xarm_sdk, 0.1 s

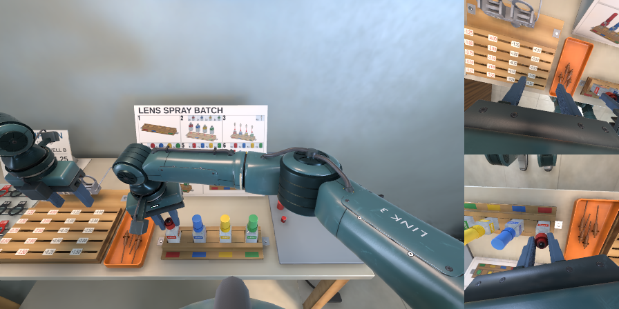R 401 159 897, 3 -9 -100, -27 96 -10, 24. L 415 377 963, 11 1 -99, 2 -100 0, 60. Base. Head 0 40. Camera 114 0 1363, 76 0 -64, 0 -100 0
right.set_servo_cartesian([400.5, 159.0, 896.6, -174.5, 0.4, -164.4])
right.set_gripper_position(188)
left.set_servo_cartesian([415.4, 377.4, 963.0, -179.7, -6.0, 1.0])
left.set_gripper_position(466)
base.move(0.0, 0.0, 0.0)
head.move(0.1, 40.1)

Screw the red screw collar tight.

right.set_servo_cartesian([401.0, 157.3, 895.6, -178.4, -0.5, -164.4])
right.set_gripper_position(126)
left.set_servo_cartesian([415.2, 377.4, 963.1, -179.7, -6.0, 1.0])
base.move(-0.2, -0.2, 0.0)
head.move(0.0, 40.1)
